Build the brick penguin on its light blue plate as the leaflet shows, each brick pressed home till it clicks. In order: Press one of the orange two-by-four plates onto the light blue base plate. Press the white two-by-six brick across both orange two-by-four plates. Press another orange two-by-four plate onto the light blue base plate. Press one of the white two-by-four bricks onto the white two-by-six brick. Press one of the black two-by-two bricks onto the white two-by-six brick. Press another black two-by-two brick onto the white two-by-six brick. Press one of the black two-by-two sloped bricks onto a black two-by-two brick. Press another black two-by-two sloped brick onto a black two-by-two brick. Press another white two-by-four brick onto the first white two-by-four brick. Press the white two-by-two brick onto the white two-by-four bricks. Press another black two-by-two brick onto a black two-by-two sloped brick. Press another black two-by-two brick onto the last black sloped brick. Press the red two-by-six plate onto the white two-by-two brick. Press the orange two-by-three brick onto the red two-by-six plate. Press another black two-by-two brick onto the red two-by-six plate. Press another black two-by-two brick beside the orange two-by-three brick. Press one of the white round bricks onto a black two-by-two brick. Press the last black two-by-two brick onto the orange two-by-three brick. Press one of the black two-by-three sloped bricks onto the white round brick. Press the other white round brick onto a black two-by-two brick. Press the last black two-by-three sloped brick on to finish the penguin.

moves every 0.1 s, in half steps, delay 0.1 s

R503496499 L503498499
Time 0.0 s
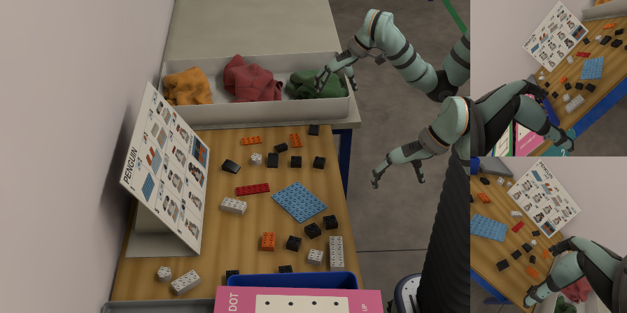C540 R556707568500600500400500500081t513490603i518589604m503590605e630714576 L576703470500600500600500499081t513510603i518411604m503410605e637717446

L501498506500502500500
L493502524501512498500
R502498501 L485510555503530492500
L478520587503548488500
L476528616504562486500
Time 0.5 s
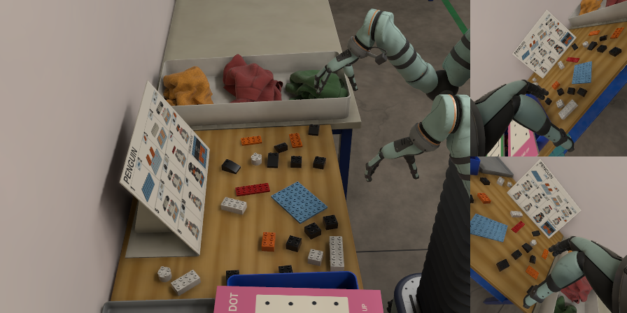C540 R556707568500600500400500500081t513490603i518589604m503590605e630714576 L573705479504600500598496483081t513510603i518411604m503410605e634716446

L481536634504572483500e437468504
L486542640508578481500e428460503
L489550632509576482500e424450502
L484554614510568485500e424442502
L469556590512554489500e426436503
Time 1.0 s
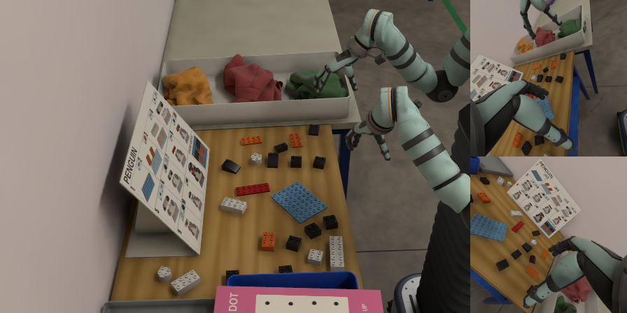C540 R555707568500600500400500501081t513490603i518589604m503590605e630714576 L568718515521598495564483425081t513510603i518411604m503410605e616706447

L447554561514538497500e430434504
L426548532513524506500e439432505
L406536507510512514500e448432506
L394522487508502520500e456436504
L394510472507496526500e464446503
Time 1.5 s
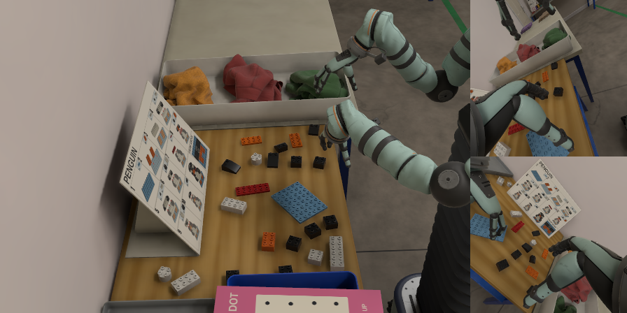C540 R555707568500600500400500500081t513490603i518589604m503590605e630714576 L548732526517598497541490409081t513510603i518411604m503410605e597687449

L407498467504494527500e474456502
L429490469503494521500e483468503
L460490481501496513500e491482503
L487494494e496494502
hold
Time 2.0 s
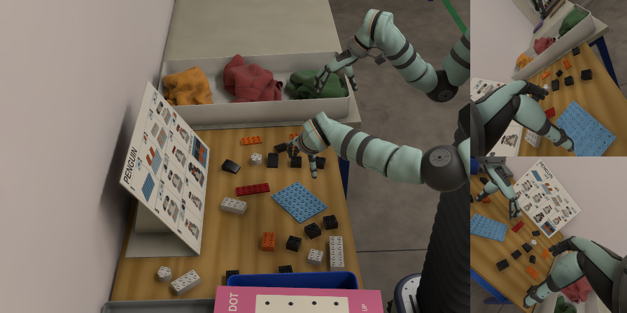C540 R556707568500600500400500500081t513490603i518589604m503590605e630714576 L529732519501600500546500411081t513510603i518411604m503410605e591677450

hold
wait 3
L504494498
L505494496
hold
hold
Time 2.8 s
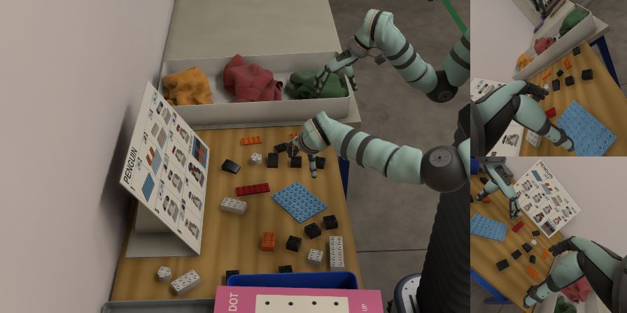C540 R556707568500600500400500500081t513490603i518589604m503590605e630715576 L529731519500600500546500411081t513510603i518411604m503410605e591677449

L503496499
hold
R499494497
R492486487501496506500e492494516
R480474472501488513500e482488538
R471462454502480518500e469476557
R466458439503472521500e459462576
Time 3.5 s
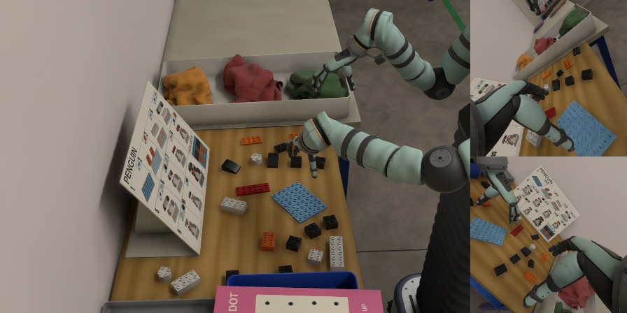C540 R553705565496600501400496496081t513490603i518589604m503590605e628713579 L529731519500600500546500411081t513510603i518411604m503410605e591677449

R469464431502466518500e455446593
R480480433501466513500e454428604
R491504448501468506500e462412611
R501526477502474497500e473400609
R508540510502484489500e484392603
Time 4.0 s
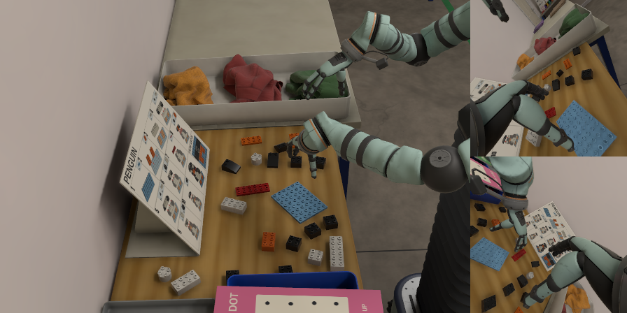C540 R545699549482598501407483468081t513490603i518589604m503590605e616697605 L529731519500600500546500411081t513510603i518411604m503410605e591677449

R510546543501494484500e496388593
R511544567498502482500e509394580
R509534576497510483500e517406562
R509522573497514486500e518422545
R507512558497512491500e516444530
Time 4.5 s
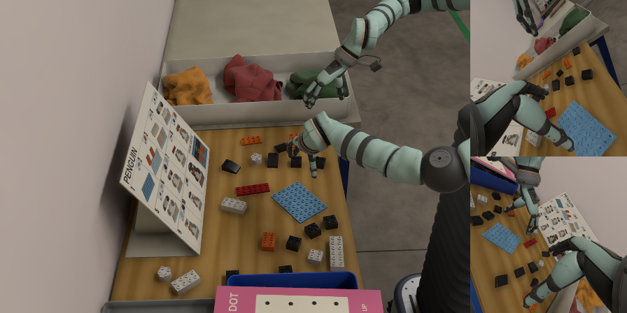C540 R547710559494600502407495463081t513490603i518589604m503590605e616668628 L529731519500600500546500411081t513510603i518411604m503410605e591677449

R505504532497508493500e509470516
R502498511
hold
hold
hold
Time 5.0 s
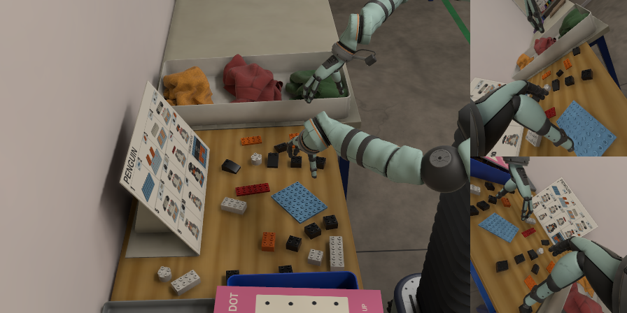C540 R548713570500600500404500471081t513490603i518589604m503590605e619660633 L529731519500600500546500411081t513510603i518411604m503410605e591677449

hold
R505496496
R506494494
hold
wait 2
B502499498
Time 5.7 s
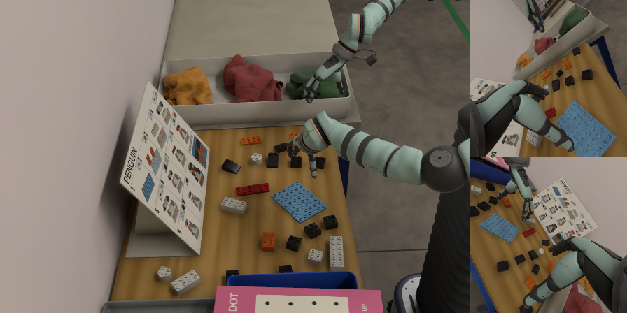C540 R549713570500600500404500471081t513490603i518589604m503590605e619660633 L529731519500600500546500411081t513510603i518411604m503410605e591677449

B510497489
B522494476
B534490463
B544486452
B551484445
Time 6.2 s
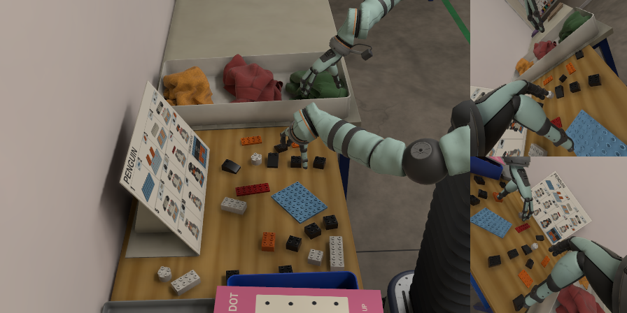C540 R546712580500600500403500477081t513490603i518589604m503590605e618660638 L522730531500600501540501408081t513510603i518411604m503410605e578677458

B554483442
B552483443
B548484448
B540487456
B530491466
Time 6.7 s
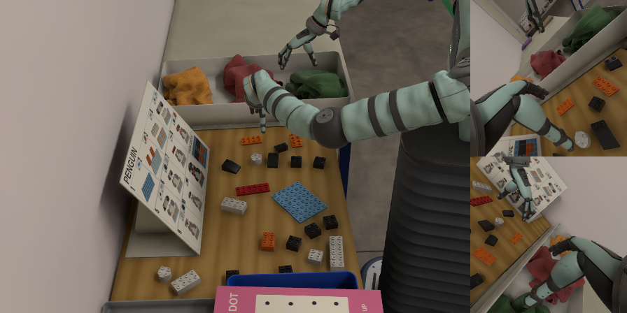C540 R533714617501600500400501499081t513490603i518589604m503590605e619660657 L500732574501600500519500402081t513510603i518411604m503410605e540677488

B519495479
hold
hold
hold
hold
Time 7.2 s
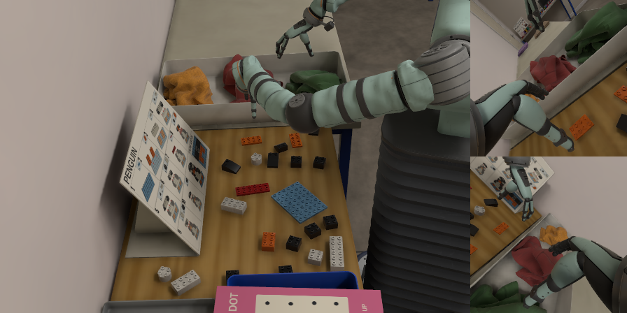C540 R532713628500600500400500505081t513490603i518589604m503590605e621660663 L496731588500600500512500401081t513510603i518411604m503410605e530677499

hold
hold
hold
L502496497
hold
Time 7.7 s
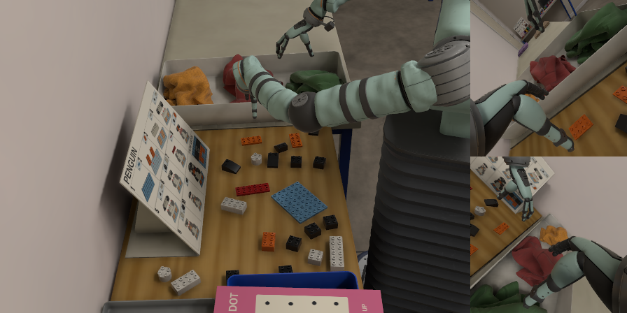C540 R532713628500600499400501505081t513490603i518589604m503590605e620660663 L496732588501600500512500401081t513510603i518411604m503410605e530677500

hold
R502498497 L502498497
R500510500e497518498 L501510498e504522505
R500528500e497538501 L501528498e505546503
R499540497e496550502 L501542498e502560504
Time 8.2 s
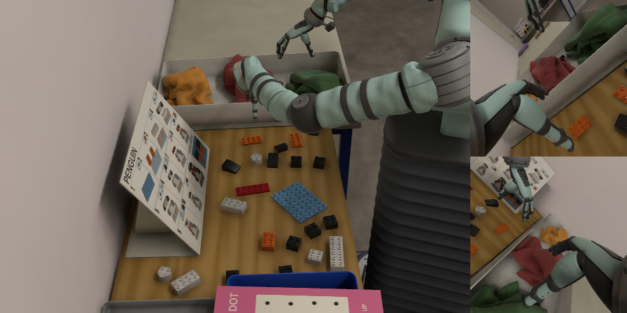C540 R532714628500600500400500505081t513490603i518589604m503590605e620661663 L497732588500600500512500401081t513510603i518411604m503410605e531678500

R499546497500500500500e496554502 L501548498500500500500e502562504
R501544498e496552502 L501544498e501558503
R502538497e496548502 L501536498e496552499
R502534497e495544504 L502534497e494550498
R502534497e495544504 L502534497e494550498
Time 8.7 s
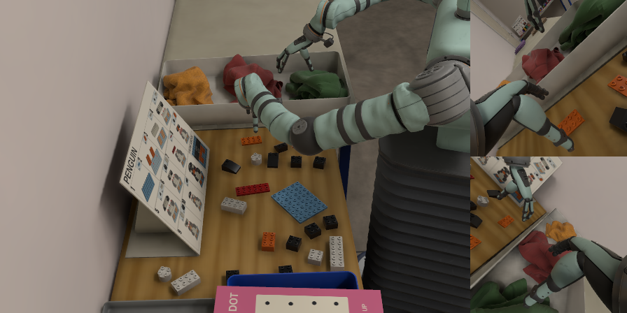C540 R532728628501600499400501505081t513490603i518589604m503590605e620676663 L497746588501600500512500401081t513510603i518411604m503410605e531695500

R501532498e495542504 L502532497e494550498
R501526498e494538506 L502526497e491548496
R502512497e496530507 L501512498e489538495
L499498497e494516498
hold
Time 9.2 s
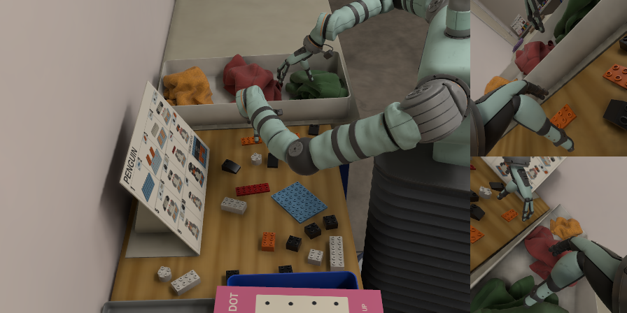C540 R532736628501600499400501505081t513490603i518589604m503590605e619686665 L497755588501600500512500401081t513510603i518411604m503410605e529708498

hold
hold
hold
hold
R499498497 Li499500500m500510501
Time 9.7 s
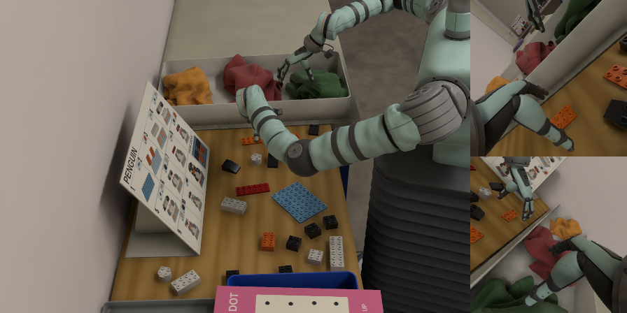C540 R533736628500600500400500505081t513490603i518589604m503590605e619686665 L497754588501600500512500401081t513510603i518411604m503410605e528708498

Li497500500m500537490
Li496500500m501550470
Li496500500m502539461
Lm502519469
Lm501505485
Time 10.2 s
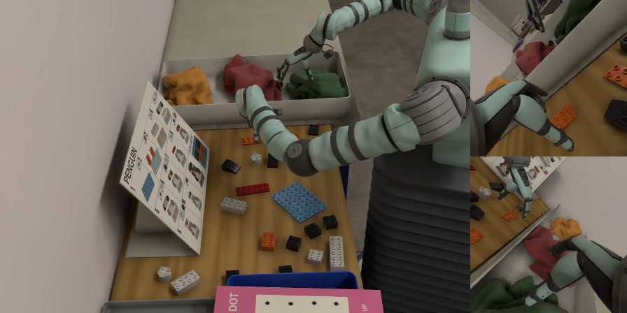C540 R532736628501600500400501505081t513490603i518589604m503590605e619686665 L497754588501600500512500401063t513510603i514411604m504458580e528708498

Lm500502494
Lm500501496
L498506499t500495501i500505501m500500497
L491526499502500501500t500491500i500510496
L489532498t500489496i500512492
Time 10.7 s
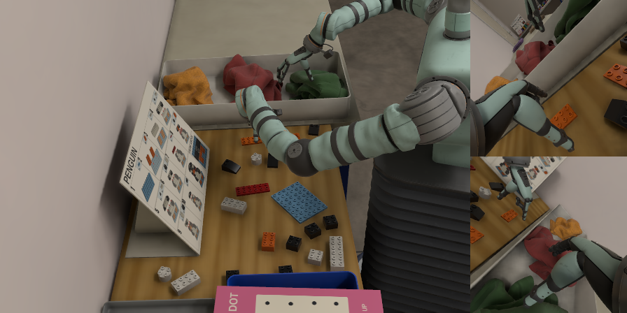C540 R532736628501600500400501505081t513490603i518589604m503590605e619686665 L496755588501600500512500401059t513510603i513414605m505464563e529708499

L495516497t500487489i500510489
Lt500488487i500509488
Li500503494
Li500503496
Lt500499500
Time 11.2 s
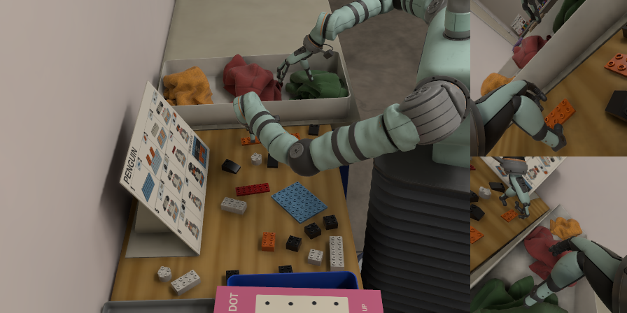C540 R532736628501600500400501505081t513490603i518589604m503590605e619686665 L495759588500600500512500401031t513491593i513431593m505463563e530710500

Lt500495500i501506498m500500498
Lt500499500i500501500m500500499
Lt500494498i500505499m500500499
Lt500501499i499498501m500500501
hold
hold
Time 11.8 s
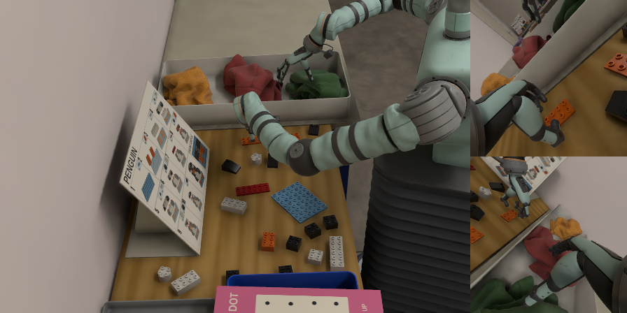C540 R532736628501600500400501505081t513490603i518589604m503590605e619686665 L495759588500600500512500401025t513487590i513435591m505463562e530710500

L501518498499500502500i500499500
L499536497
L499536497503500499500
L498528499506500502500
L499514497
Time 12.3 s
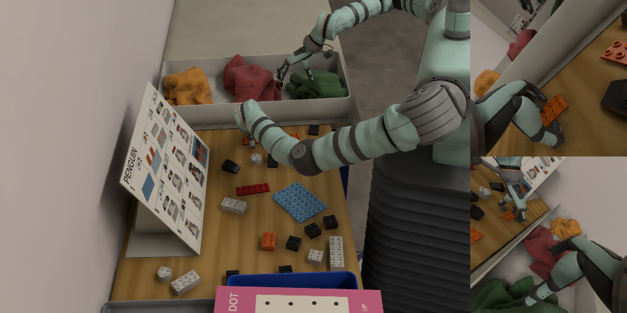C540 R532736628501600500400501505081t513490603i518589604m503590605e619686665 L494766588500600501512501401028t513489590i513433591m505463562e532711502

hold
hold
hold
L499508497t500498500i500503500
L499506497t500496500i500505500
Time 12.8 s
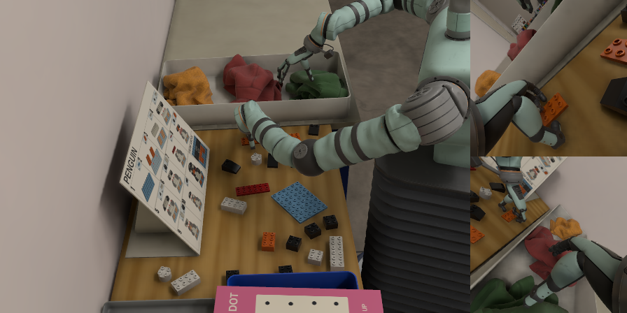C540 R533736628500600500400501505081t513490603i518589604m503590605e619686665 L494766588499600502512502401028t513488590i513433591m505463562e532712502

L499504497
Lt500496500i501505500
Li500505500
Lt500497500
Lt500497500i500505500
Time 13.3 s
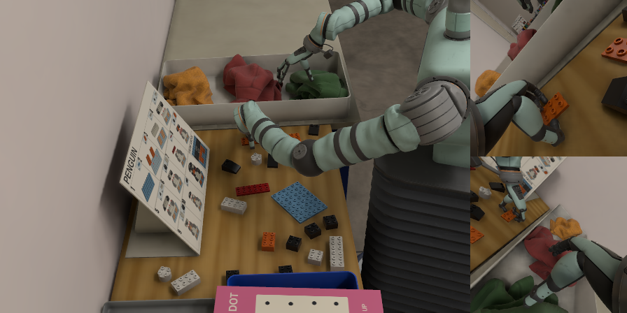C540 R532736628501600500400501505081t513490603i518589604m503590605e619686665 L494766588499600502512502401021t513485590i514439591m505463562e532712502

Lt501497501
Lt501497501i501504501
Lt500498500i500502500
Lt500493499i501507498m500500498
Lt501488497i502511495m500500497
L503500495t501488496i502512494
L503480492500496500500t502486496i503514494m500500497
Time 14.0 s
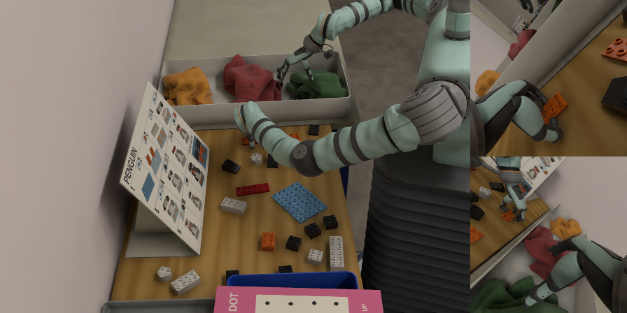C540 R532736628501600500400501505081t513490603i518589604m503590605e619686665 L494766588499600502512502401017t513482590i514442591m505463561e532712502

L506456484500492500500i503515494m500500497
L518448459500488500500t501486495
L531456432500484500500m500500497
L537472416499484497500
L538488410499484497500
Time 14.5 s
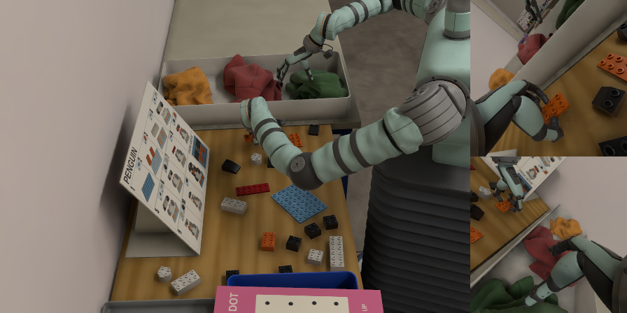C540 R532736628501600499400501505081t513490603i518589604m503590605e619686665 L496758582499600502520502402016t514482591i516442592m505463557e530713488

L538496410498482499500m500500498
L538498410498482499500
L538498410498482499500
L538500410499482497500m500499498
L538500410499482497500
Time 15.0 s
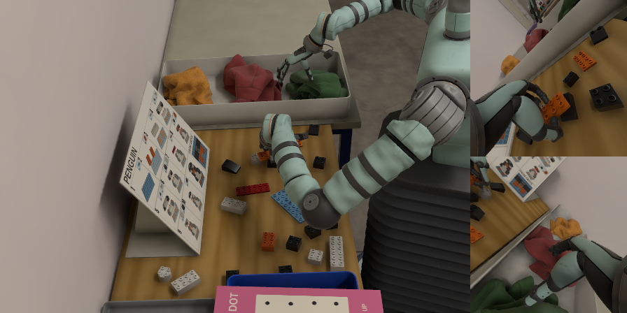C540 R532736628501600499400501505081t513490603i518589604m503590605e619686665 L508756555499600501537502407016t514481591i516442592m505463554e536717462

L538500410498482499500
L538502410498482499500
L538506415498484499500
L531514432498486499500
L522520452498488499500
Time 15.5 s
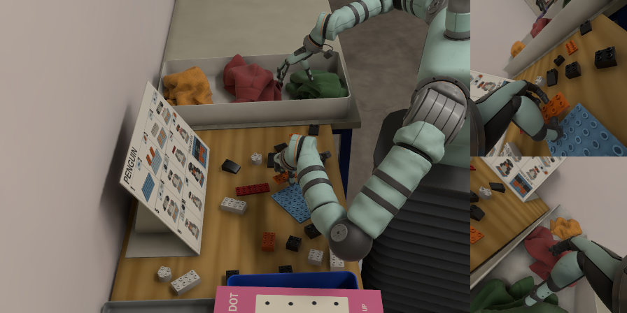C540 R532736628501600500400501505081t513490603i518589604m503590605e619686665 L518757531499600501553501415017t514481591i516442592m505462553e548716439

L512514474
hold
hold
hold
hold
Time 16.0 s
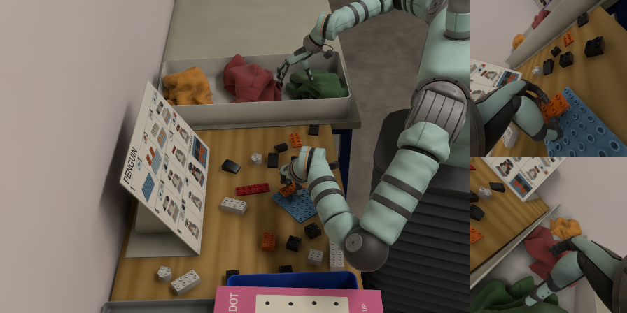C540 R532736628501600500400501505081t513490603i518589604m503590605e619686665 L521760525500600500557500418017t514481591i516442592m505462553e554716434

hold
hold
L500498500
Lt503486495
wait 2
L501508498500494500500
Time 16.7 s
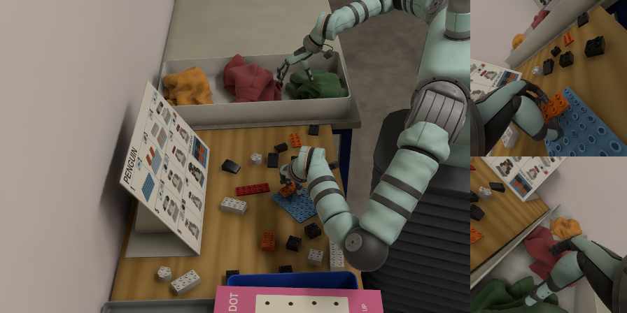C540 R532736628501600500400501505081t513490603i518589604m503590605e619686665 L521760525500600500557500418017t514481591i516442592m505462553e553716434

L501518498500490500500
L501518498
L501512498500498500500
hold
hold
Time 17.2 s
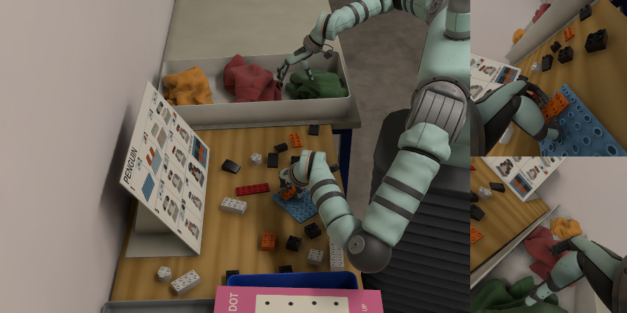C540 R532736628501600500400501505081t513490603i518589604m503590605e619686665 L521764525500600500561500421016t516481591i516443592m505462553e556719435

hold
L501498498
L501494498
L502494497500504500500
L502496497500508500500
L502500497500506500500
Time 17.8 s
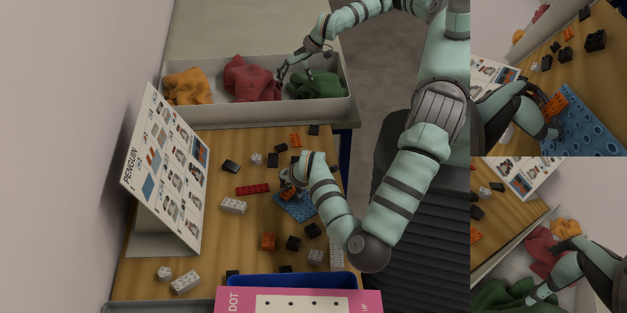C540 R532736628501600500400501505081t513490603i518589604m503590605e619686665 L521764524500600500559500419016t516481591i516443592m505462553e555718435

L501502498
L503502499t500487495
hold
hold
L501496498500502500500t500490497i500511495
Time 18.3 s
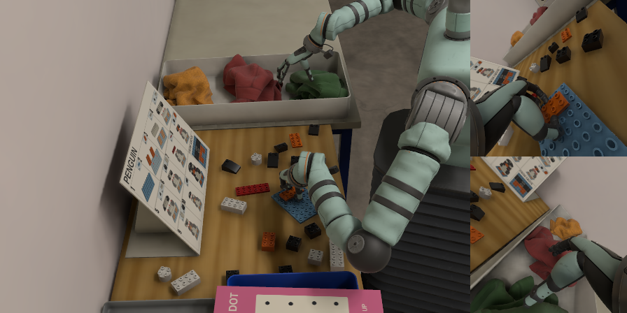C540 R532736628501600500400501505081t513490603i518589604m503590605e619686665 L521764524500600500558500418016t516481591i516442592m505462553e555717434

L501494498t500497499i500504499
L501498498t500501500i501500500
L501502498t500502500i501499500
Lt500503500i501498500
L503500499t500503500i500498500
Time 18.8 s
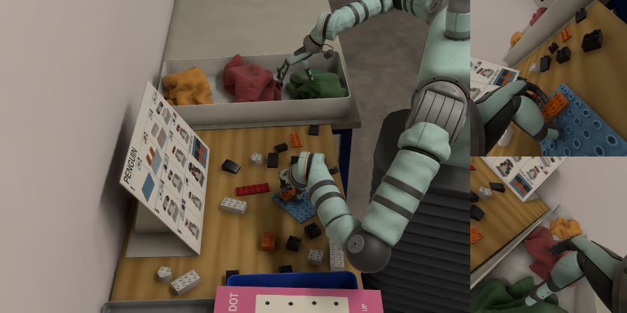C540 R532736628501600500400501505081t513490603i518589604m503590605e619686665 L521764524500600500557500418018t516482591i516441592m505462553e555717434

L503484499t500505500i500496500
L503470499t499505500i500496500
L501476498t499501500i499496500m500501503
Lt499499500i499498500m500500505
Lt499498500i498500499m500500505
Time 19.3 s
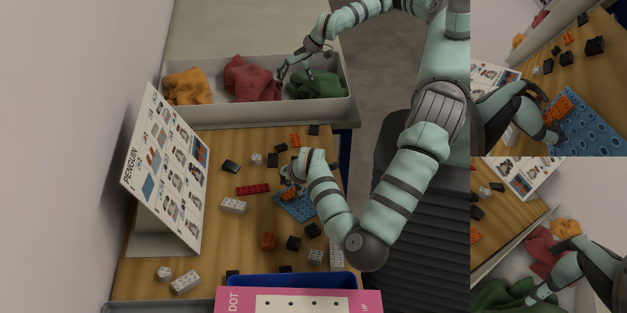C540 R532736628501600500400501505081t513490603i518589604m503590605e619686665 L521760524500600500557500418025t515487591i516436592m505462553e554715433

Lm500500505
L502498501t499498500i499503500m500501506
L503498502t500492500i500508500
L506500502t501489500i501512500
Lt501490500i501511500
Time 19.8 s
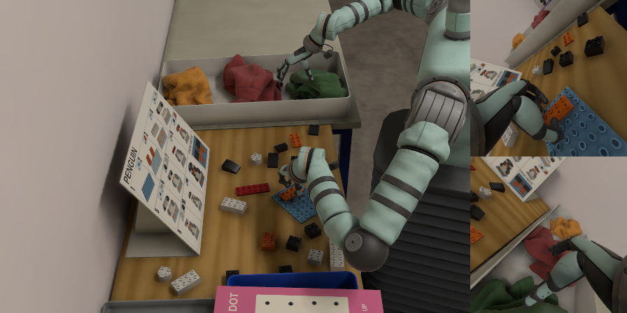C540 R532736628501600500400501505081t513490603i518589604m503590605e619686665 L521760524500600500557500418020t514484591i514439592m505463562e553716434

Lt501493500i501505500
hold
Lt500503499i501504498m500500499
Lt499505500i500502500m500499500
L503498499t500499500i500501500m500499500
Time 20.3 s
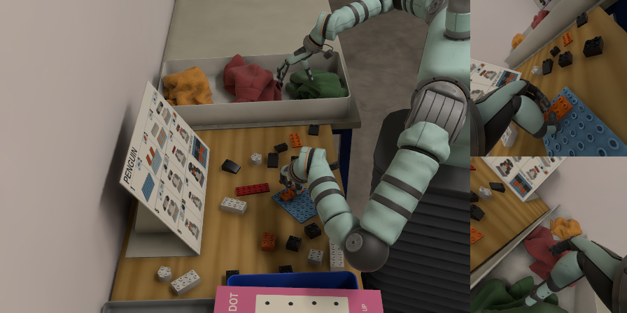C540 R532736628501600500400501505081t513490603i518589604m503590605e619686665 L521760525500600500557500418005t515473591i515449591m505464562e554716434

L503506499t500497500m500500501
L503514499t500496500
L501514498t500499499i500503499m500501500
L501518498t501495497i501507497m500500497
L501526498t501491496i502511496
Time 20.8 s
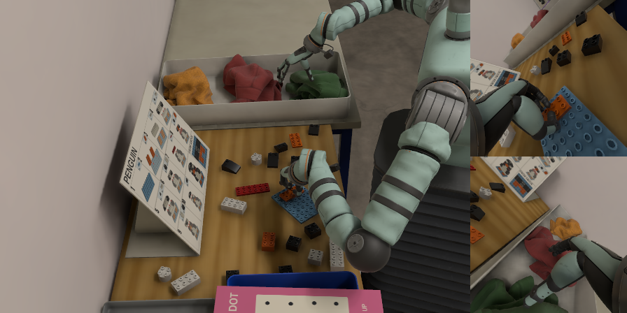C540 R532736628500600500400500505081t513490603i518589604m503590605e619686665 L521762525500600501557501418002t515472589i515451590m505464563e554717434

L502530497t502490496i502509496m500500497
Lt501493499i501505500m500500497
L503522495t500497502i499501503
Lt500499503i498499504m500500497
Lt500501503i498498504
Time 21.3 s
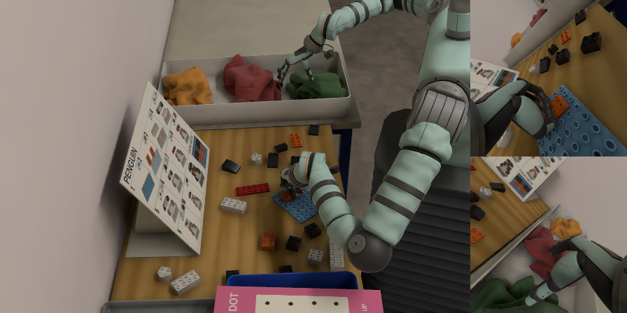C540 R533736628500600500400500505081t513490603i518589604m503590605e619686665 L522764525500600501557501418000t515467585i517457585m505463558e555717434

L498518496m500500498
L498494496t500504504i498494505m500500501
L496468495t499511505i497486506m500499503
L488450497499496502500t499514504i497482504m500500504
L477448499499492502500m500500502
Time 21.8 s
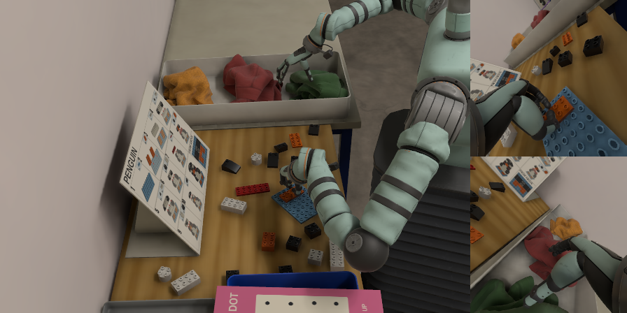C540 R532736628501600500400501505081t513490603i518589604m503590605e619687665 L521761525500600500557500418001t515471589i516452590m505463557e554716434

L448460502500486500500t499508502i499492500m500500504
L421476503500480500500t500504500m500500503
L421494503500482500500
L440508501500486500500e488510526
L469506499
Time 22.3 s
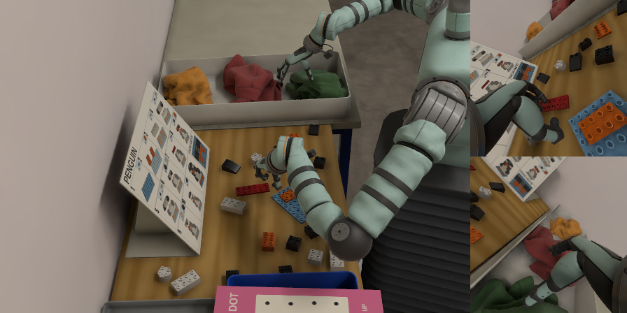C540 R532736628501600500400501505081t513490603i518589604m503590605e619686665 L505753525500600500567500426020t514483591i514438591m505463562e546712438

L494500498
hold
hold
hold
L500498500 B499498506
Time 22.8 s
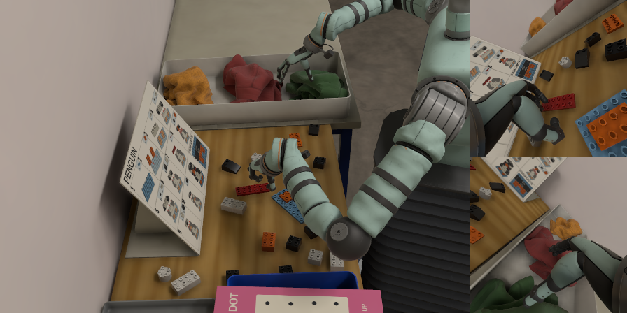C540 R532736628501600500400501505081t513490603i518589604m503590605e619686665 L501754525500600500570500428020t514484591i514438591m505463562e546714440

B498495517
B497492530
B496490541
B495487551
B495485559
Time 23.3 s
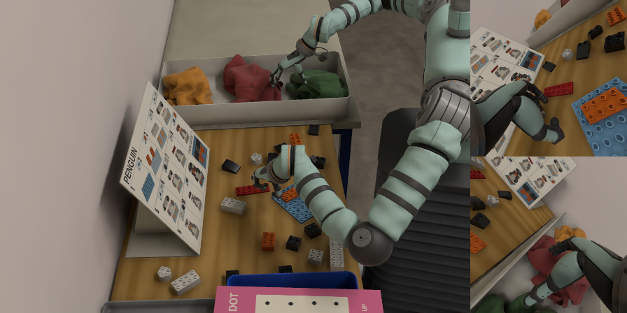C540 R525736620501600500400501495081t513490603i518589604m503590605e610686667 L505754515500600500577500436020t514484591i514438591m505463562e556714436

B494483566
B493481571
B493480574
B493481575
B493481574
